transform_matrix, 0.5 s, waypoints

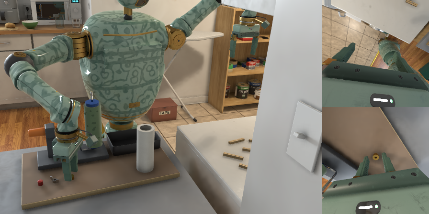R 553 -412 41, 0 0 -100, 78 -63 0, 38. L 411 389 305, 0 0 -100, 0 -100 0, 110. Base. Camera 1393 -608 635, -78 48 -40, 51 86 4
right matrix: 0.626 0.779 -0.001 0.553 0.779 -0.626 0.001 -0.412 0.000 -0.001 -1.000 0.041; gripper: 0.038
left matrix: 1.000 0.001 -0.001 0.411 0.001 -1.000 0.000 0.389 -0.001 0.000 -1.000 0.305; gripper: 0.110
base: 0.000 0.000 0.000

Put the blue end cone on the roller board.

right matrix: 0.627 0.779 -0.002 0.528 0.779 -0.627 0.001 -0.385 0.000 -0.002 -1.000 0.169
left matrix: 1.000 0.001 -0.001 0.411 0.001 -1.000 -0.001 0.389 -0.001 0.001 -1.000 0.305
